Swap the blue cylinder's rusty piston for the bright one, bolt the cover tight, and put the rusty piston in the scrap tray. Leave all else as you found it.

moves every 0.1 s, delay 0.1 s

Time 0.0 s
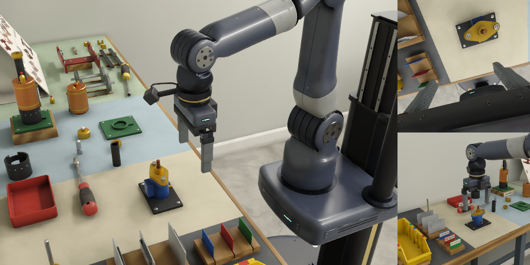C531 R500628441500600500459500591110e567547487

hold
R500498501
R500493501e500494500
R500487500e500486500
R500481500e500480500
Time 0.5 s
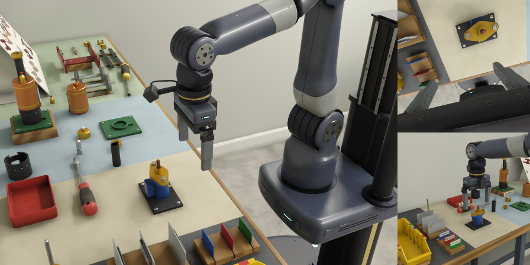C531 R500626441500600500459500591110e568547487

R500476501e500479500
R500474501e501479501
R500476501e501479501
R501479501e500479500
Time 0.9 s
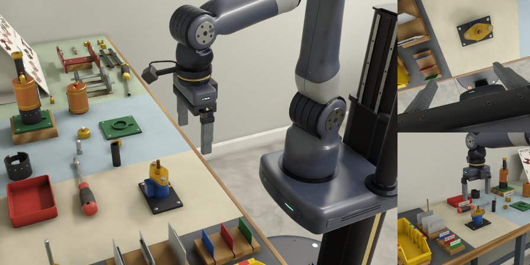C531 R500615441499600500459500591110e568538487

R500480501e500479500
R500480500e500479500
R500480500e500479500
R500478501e500479500
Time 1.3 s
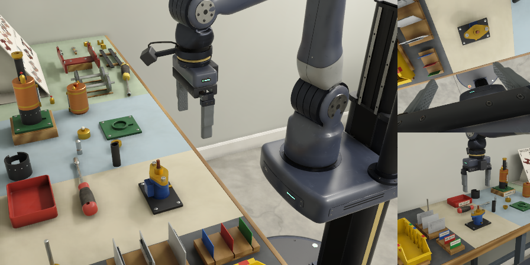C531 R500606440499600500459500591110e568528487

R500478501e500479500
R500480501e500479500
R501479500e500479500
R500479501e500479500
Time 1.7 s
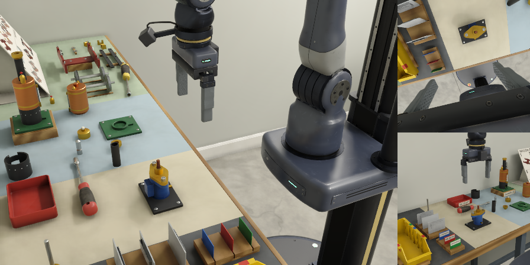C531 R500597441500600500459500591110e568519487

R500478501e500479500
R500481501e500479500
R500487500e499481499
R500494501e499489499
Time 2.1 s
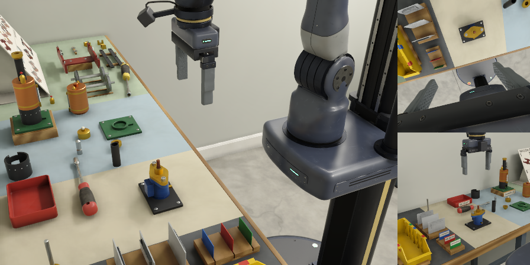C531 R500588441499600500459500591110e568510487

hold
hold
hold
hold
hold
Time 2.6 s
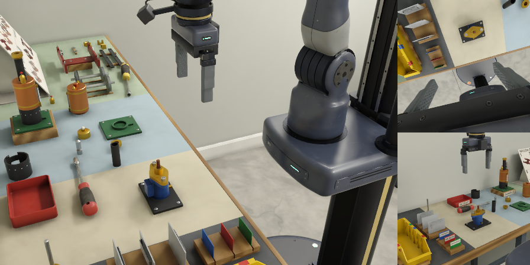C531 R500588441500600500459500591110e567507487

B506500500
B520500500
B533500500
B537500500
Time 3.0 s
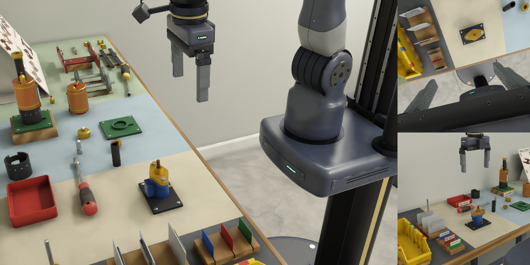C531 R496587439499600500459500591110e564507486

B529500500
B514500500
hold
hold
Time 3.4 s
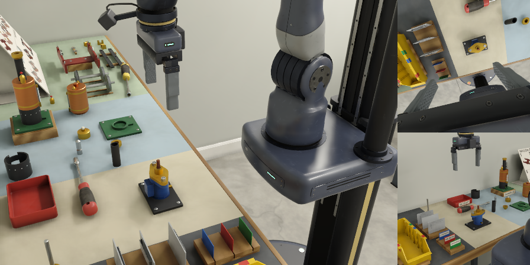C531 R485588434500600500459500591110e553507480

hold
hold
hold
hold
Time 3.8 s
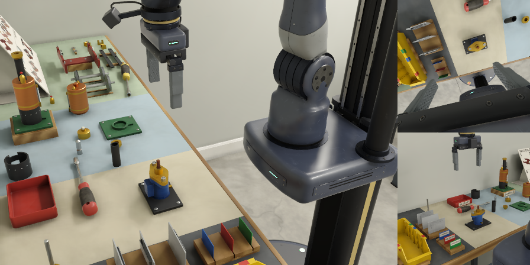C531 R486588434500600500459500591110e554507481

hold
R500510503500520500460
R500521505500540500460
R500526506500548500460
R500525506500548500460
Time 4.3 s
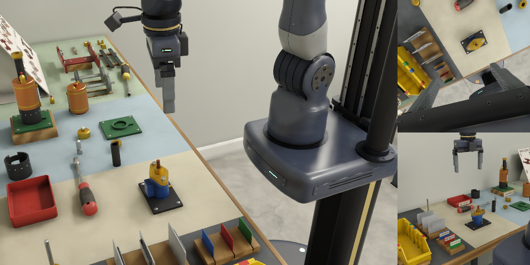C531 R486592435500600500487500599096e553508480

R500525506500548500460
R500526506500549500460
R500525506500548500460
R500525506500548500460
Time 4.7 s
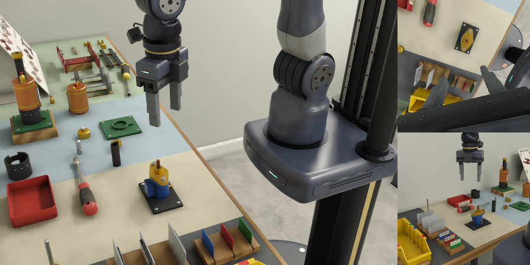C531 R486604438500600500556500583060e550508479

R499524505500548501465
R499525506500549501500
R500526506500549500500
R500525505500549500500
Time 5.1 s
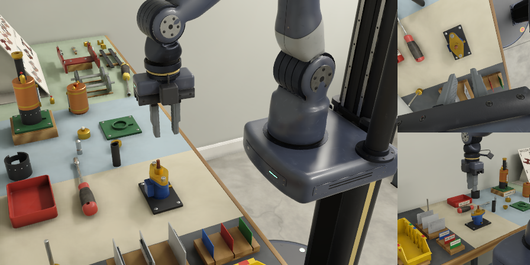C531 R485615440500600500597500525024e545509476

R498525504500548500500
R497524503500548500500
R496525501500548500500
R495522500501544500500
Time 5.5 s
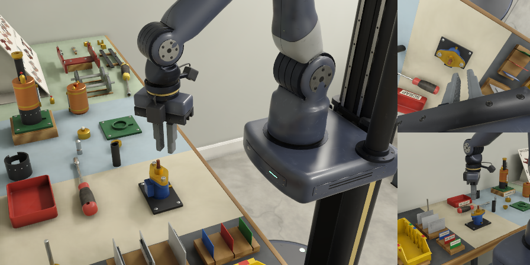C531 R484626441500600500589500454016e539511473

R496513500501527500500
R498504500500510501500
hold
hold
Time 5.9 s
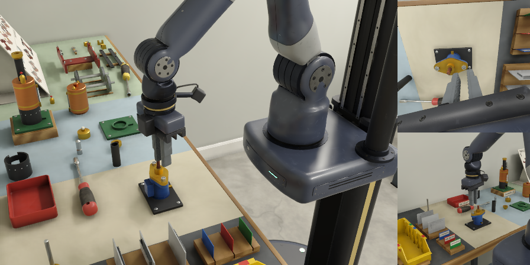C531 R483633441500600500562500422016e534513471

hold
hold
R501499501
hold
hold
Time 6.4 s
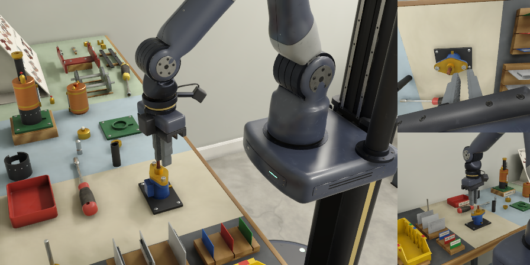C531 R483632441500600500562500422016e534513471

hold
R499510501
R498520500
R499523500
R500520500
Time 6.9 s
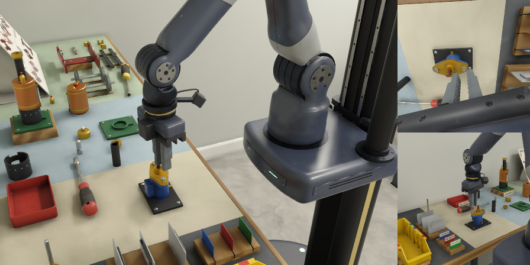C531 R482637441500600500562500422016e531515469

R500515501
R500511501
R501506501
hold
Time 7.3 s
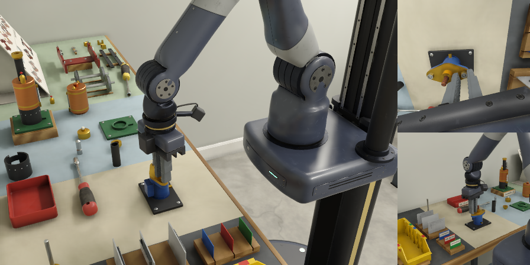C531 R482644441500600500562500422016e526517466

hold
R500499501500500500484
hold
hold
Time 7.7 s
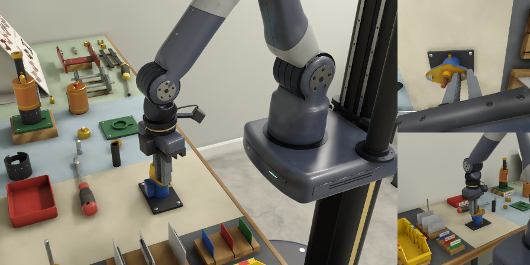C531 R482644441500600500562500422011e526518466

hold
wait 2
R500499501500478500500
R500499501500456500500
R500499501500447500500
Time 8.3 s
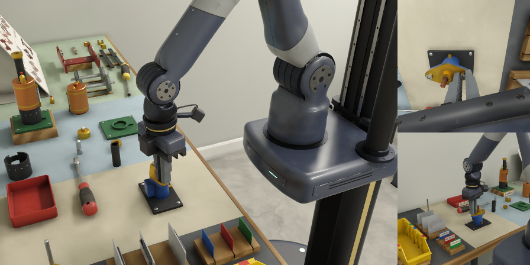C531 R482644441500600500571500430010e526518466

R500499501499447500500
R500499501499446500500
R500499501500446500500
R500499500500447500500
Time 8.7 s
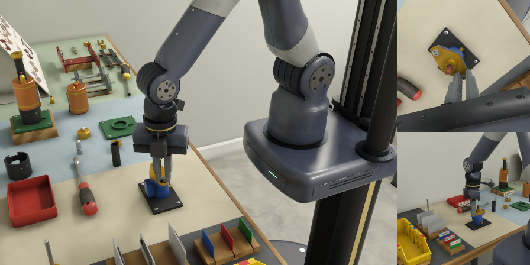C531 R482644441500600500600500502010e526517466

R500499500500448500500
R500499500500448500500
R500499501500447499500
R500499501500447499500
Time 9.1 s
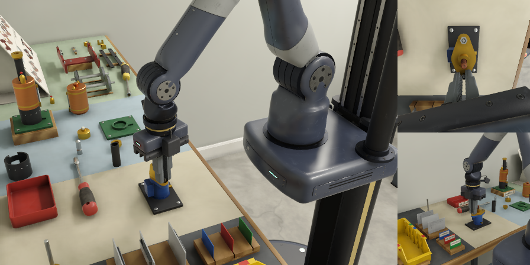C531 R482644441499600500569500573009e526517466

R500499501499446500500
R500499501499447500500
R501499501500447500500
R501499501500447500500
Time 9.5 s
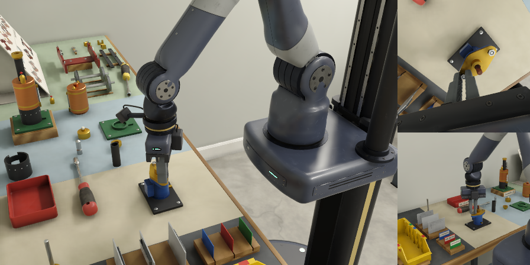C531 R482644441500600500496500600009e526517466

R501499501500447500500
R500499501500447500500
R500499501500447500500
R500499501500447500500
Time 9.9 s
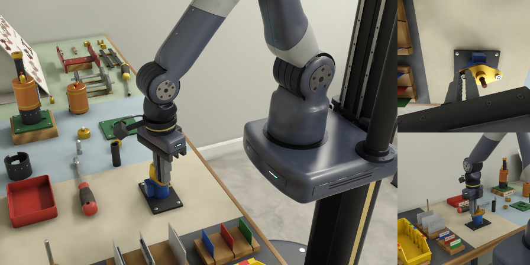C531 R482644441500600500425500567009e526517466

R500499501500447500500
R500499501500446500500
R500499501500447500500
R500499501500447500500
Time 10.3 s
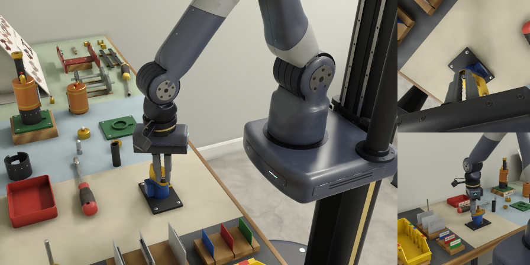C531 R482644441500600500400500494009e526517466

R500499501500447500500
R500499501500447500500
R500499501500447500500
R500499501500447500500
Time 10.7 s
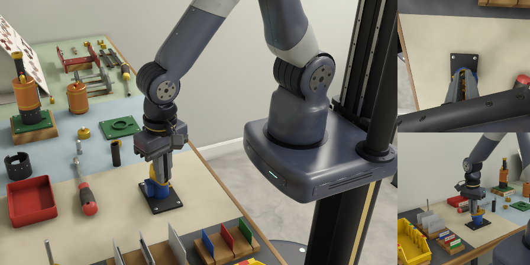C531 R482644441500600500435500424009e526517466

R500499501499447500500
R499499501499446500500
R499499501500451500510
R499499501500469500507
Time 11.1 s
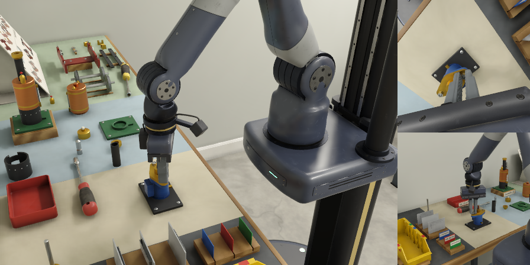C531 R483644441500600500509500400009e526517466

R501500501
hold
R501500501500504500500
R500500501500522500500
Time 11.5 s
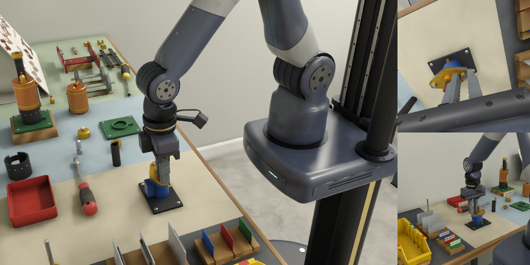C531 R482644441500600500536500407016e526517466

R500500501500542500500
R500499500500552500500
R501499500500553500500
R501499501500553500500
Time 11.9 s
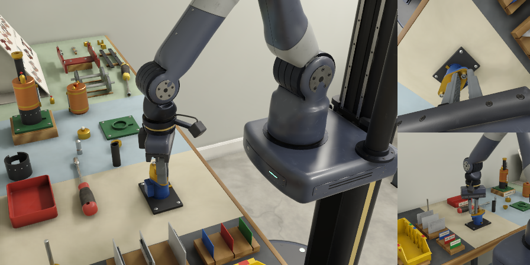C531 R482644441500600500484500401016e526517466

R500500501501553500500
R500500501501554500500
R500500500500553500500
R500499500500553500500
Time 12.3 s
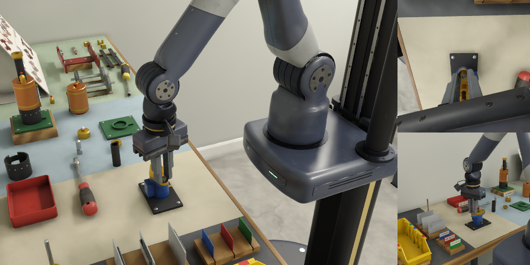C531 R482644441500600500417500444016e526518466

R500499501500554500500
R501500501501554500500
R501500501501553500500
R500499500500554501500
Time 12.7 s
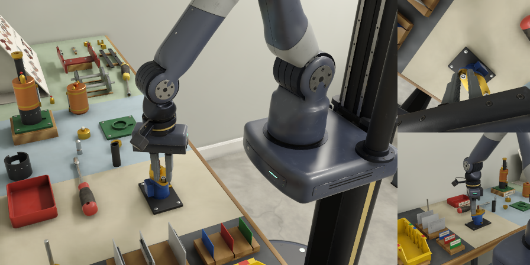C531 R482644441500600500402500520016e526518466

R500499500500554501500
R501500501500554500500
R500500501500553500500
R500499501500554500500
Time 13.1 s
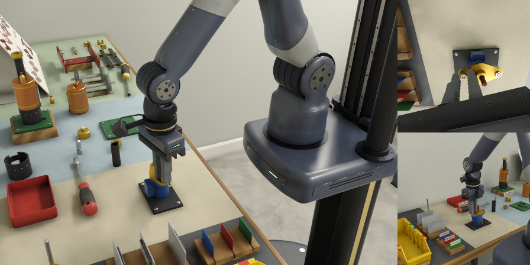C531 R482644441500600500446500584016e526517466

R500499500500553500500
R501500501500553500500
R501500501500553500500
R500499501500554500500
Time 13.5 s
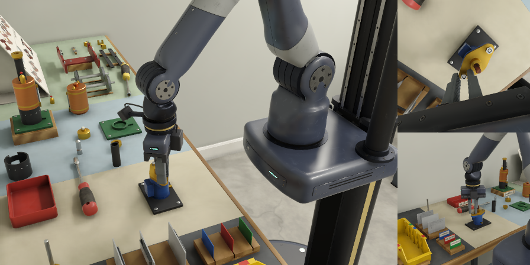C531 R482644441500600500524500597016e526517466

R500499500500555500500
R500500500501554500500
R500500501501553500500
R500500501500553501500
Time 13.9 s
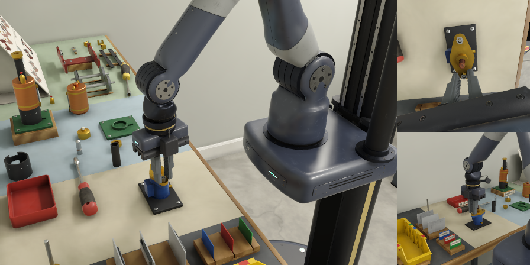C531 R482644441500600500587500550016e526518466

R501499501500550501500
R501499501500531500500
R501500500500512500500
R500500500
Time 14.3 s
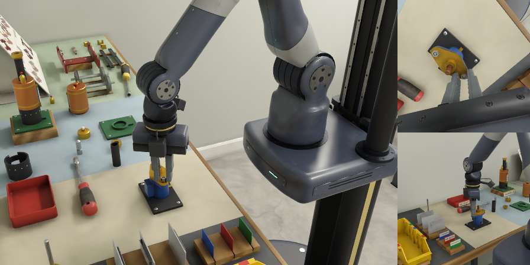C531 R482644441500600500599500486016e526517466

R500499501500499500484
R500499501
R500500501500500500500
hold
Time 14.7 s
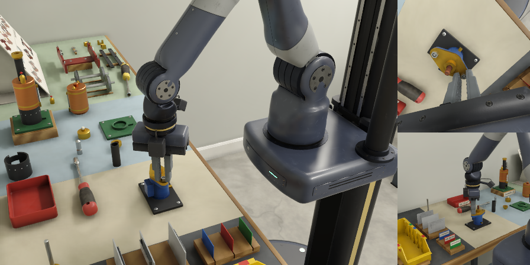C531 R482644441500600500599500484011e526517466

hold
hold
R500500500500478500500
R500500500499455500500
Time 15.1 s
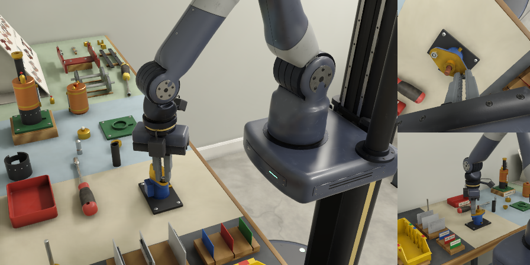C531 R482644441500600500599500488009e526517466

R500500500499447500500
R500500500500446500500
R500500501500446500500
R500500501499447500500
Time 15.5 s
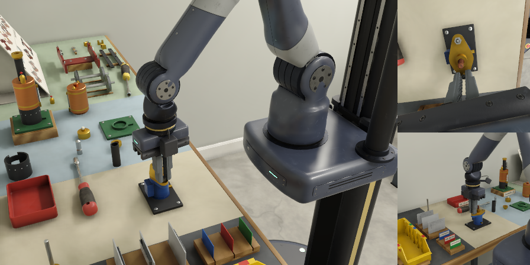C531 R482644441500600500579500562009e526517466

R500500501499446500500
R500500501500447500500
R500500501500446500500
R500500501500446500500
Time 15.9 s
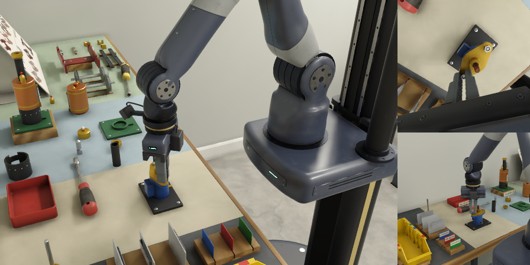C531 R482644441500600500509500600009e526517466

R500500501500447500500
R500500501500446500500
R500500501500447500500
R500500501500446500500
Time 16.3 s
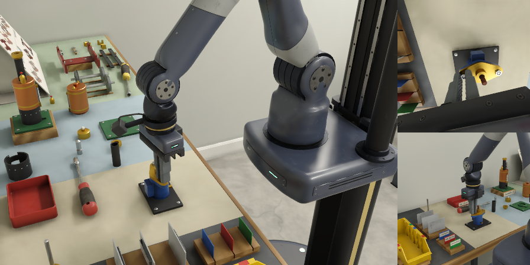C531 R482644441500600500435500576009e526517466

R500500501500446500500
R500500501500446500500
R500500501500446500500
R500500501500446500500
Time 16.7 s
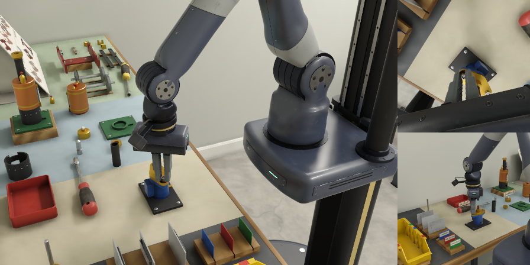C531 R482644441500600500400500506009e526517466

R500500501500446500500
R500500501500446500500
R500500501499447500500
R500500501499447500500
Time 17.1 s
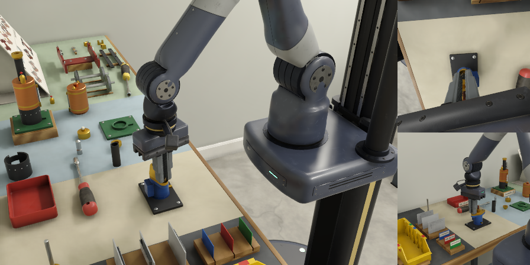C531 R482644441500600500427500432009e526517466

R500500501500446500500
R500500501500446500500
R499500501500446500500
R499500501500450500510
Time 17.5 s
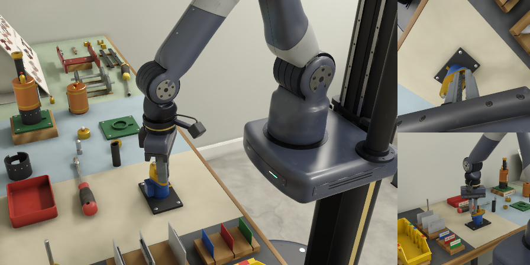C531 R483644441500600500498500400009e526517466

R499500501499468500507
R500500501
hold
R501499501500504500500
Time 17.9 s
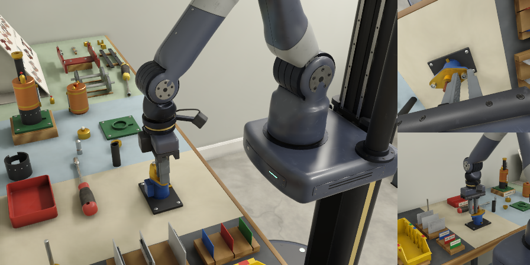C531 R482644441500600500536500407016e526517466

R500499501501522500500
R500499500501542500500
R500500500500552501500
R501500501500553501500
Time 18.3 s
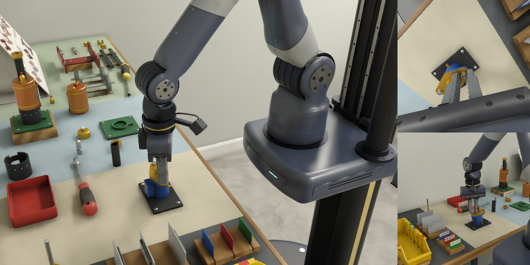C531 R482644441500600500494500400016e526517466

R501500501500554500500
R500499500500554500500
R500499500500554500500
R500500501500554500500
